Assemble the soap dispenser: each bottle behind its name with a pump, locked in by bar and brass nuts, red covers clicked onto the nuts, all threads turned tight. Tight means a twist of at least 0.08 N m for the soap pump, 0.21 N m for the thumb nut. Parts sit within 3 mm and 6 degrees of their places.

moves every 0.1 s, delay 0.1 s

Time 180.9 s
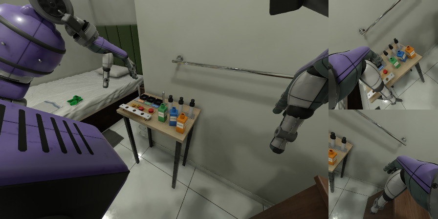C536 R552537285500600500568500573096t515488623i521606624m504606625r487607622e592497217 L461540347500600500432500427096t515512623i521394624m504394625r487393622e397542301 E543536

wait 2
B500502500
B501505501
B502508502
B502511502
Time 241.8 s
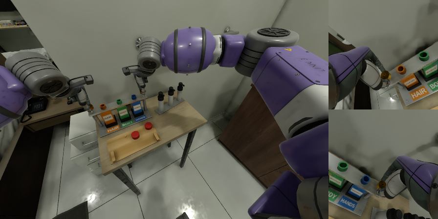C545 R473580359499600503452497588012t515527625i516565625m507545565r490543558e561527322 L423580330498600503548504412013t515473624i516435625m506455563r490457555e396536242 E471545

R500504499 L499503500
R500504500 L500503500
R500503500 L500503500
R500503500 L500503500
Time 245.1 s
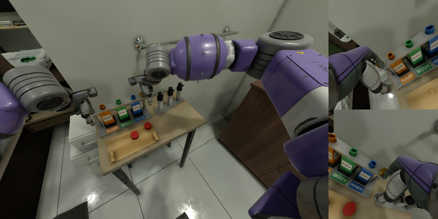C545 R479583347499600500452500588032t515513625i515576625m506544574r490541566e567528320 L428583319500600500547501412032t515486624i517423625m506456574r490460566e393538238 E471545

R487501514i501502500 L485500514i498499500
R497500519i500505500 L496500519i497494500
R507500518i499506500 L508500519i498489501
R516500514i498508500 L517500516i499486501
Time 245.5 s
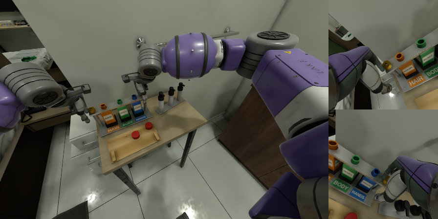C545 R474583352500600500451500587031t515513625i517574625m506544574r490541566e562528322 L423583324499600500549500413028t515486624i515431624m507456574r490460566e394537238 E471545

R523501506i497507500e519496495 L526500508i500487500
R524501496e518496495 L525500496
R513500484i497494500 L513499484i502505500
R501500478i499493500 L501500479i501507500
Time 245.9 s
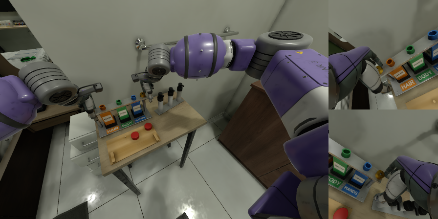C545 R481584353500600500452500588037t515513625i514587625m506544574r490541566e567527320 L431584324500600500548500412037t515486624i514411625m506456574r490460566e396537241 E471545

R489498481i501492500 L488499483i500508500
R481499487i502492500 L480500489i498509500
R474499495i502495500 L475501499i498505500
R479500509 L479501509i498500501e498496497
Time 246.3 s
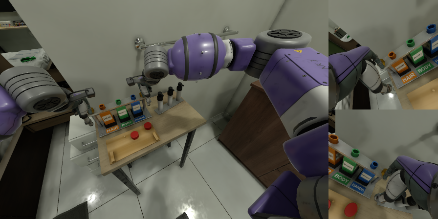C545 R478583347500600500452500588032t515513625i514576625m506544574r490541566e566527321 L427583319500600500547500412032t515486624i516423625m506456574r490460566e393538237 E471545

R491501518i501503501 L490500518i498497501
R503501520 L501500521i498492501
R513500516i500505501 L513500517i499491501
R521501511i498506500 L522500512i501493500
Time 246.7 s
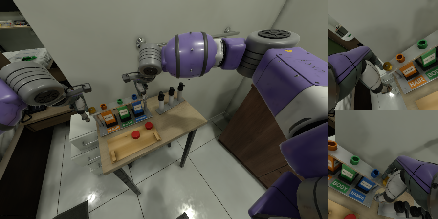C545 R475583353500600500451500587032t515513625i517577626m506544574r490541566e562527322 L423583325500600500549500413033t515486624i513421626m506456574r490460566e395537238 E471545

R524501500i498502499 L523500499i502500500
R519501487i498496499 L519500488i503505500
R506500480i499492500 L506500481i502508500
R496500478i500490500 L496500480i500510500
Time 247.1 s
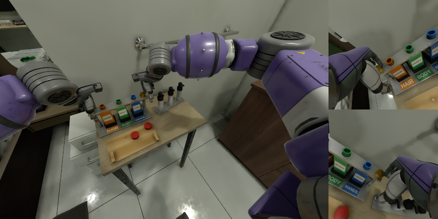C545 R482583352500600500452500588038t515513625i514588625m506544574r490541566e568528320 L431583323500600500548500412037t515486624i516412625m506456574r490460566e396538241 E471545

R485499483i502489500 L485500485i499510500
R477500489i503491500 L478500493
R476500502 L479500505i498502499e497495495
R486501514i501501501 L486501514
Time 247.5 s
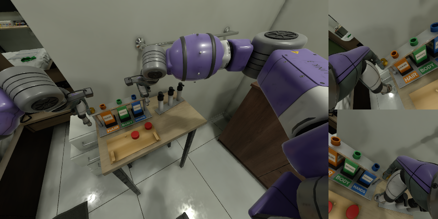C545 R476583348500600500452500588032t515513625i515575625m506544574r490541566e565528321 L426583319500600500548500412031t515486624i516425625m506456574r490460566e393538236 E471545

R498500519i500504501 L498500519i499496500
R506500518 L506500519i500492501
R508501514i498508500 L509500514i500490501
Ri497507500 Li501494500
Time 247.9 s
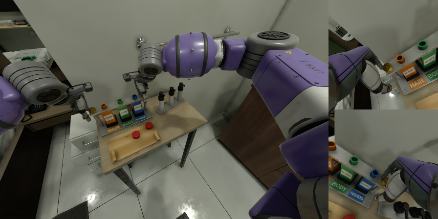C545 R475583354500600500451500587033t515513625i517578626m506544574r490541566e563528322 L424583326500600500549500413033t515486624i513420625m506456574r490460566e395537239 E471545

Ri497502499 L506500502
Li502501500
Ri499498499 Li502503501
Ri500496500 Li502505501
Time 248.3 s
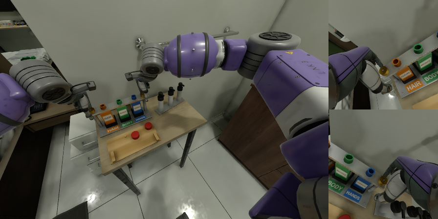C545 R476584355500600500452500587036t515513625i514585625m506544574r490541566e563528321 L425583326500600500548500412036t515486624i515415625m506456574r490460566e396537241 E471545

R505499500 L505500500i501506501
R513499499i501495500 L513500499
R517499495i501494500 L518500495i501507500
R516500488i501492500e517496495 L517500488i501509500
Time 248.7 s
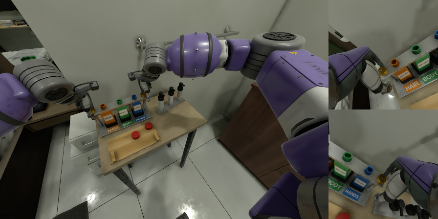C545 R479584355500600500452500588037t515513625i514586625m506544574r490541566e565528321 L428583326500600500548500412036t515486624i515414626m506456574r490460566e397537241 E471545

R508500482i501490500 L509499482i500511499
R497500479i502488500 L499496480i499508499
R487501482i502490500 L495494485i499501499
R479500489i503494500 L493490494i499496500
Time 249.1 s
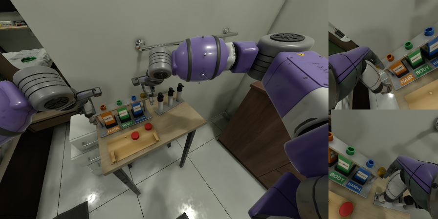C545 R481585349500600500453500588033t515513625i514578625m506544574r490541566e569529320 L430584320500600500548500412031t515486624i516425625m506456574r490460566e395538240 E471545

R480500501i501500500 L489491509
R485500511i500504500 L483494527
R492499517i499505501 L484498531
R500497518i499506501 L490500518i500499500
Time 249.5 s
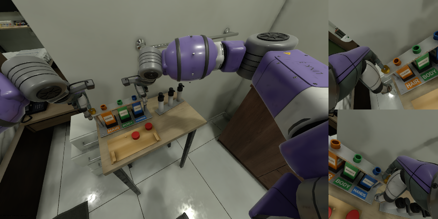C545 R475585349500600500452500588031t515513625i516575625m506544574r490541566e562529322 L426581324500600500548500412033t515486624i515421625m506456574r490460566e395537240 E471545

R504493519i498511501
R505488518i497516501
R506489515i497517500 L501500501
R501495505i499503500
